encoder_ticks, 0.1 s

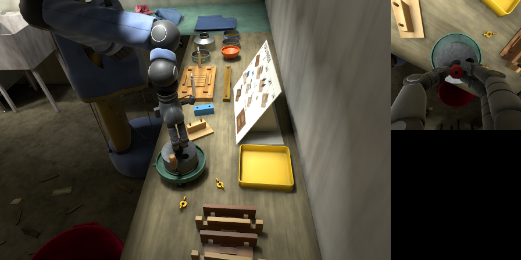R joints 27 133 -47 91 -77 37 149, 264 -960 165, 0 0 -100, 17 -99 0, 19, tips 0 -22 176, 15 19 177, -15 19 177. Torso joints 443. Base. Camera 257 -1622 796, 8 74 -67, 98 -19 -9
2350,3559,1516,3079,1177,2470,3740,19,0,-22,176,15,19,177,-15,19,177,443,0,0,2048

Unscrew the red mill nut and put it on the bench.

2327,3578,1500,3087,1221,2489,3528,4,0,-9,171,15,11,174,-15,11,174,444,0,0,2048
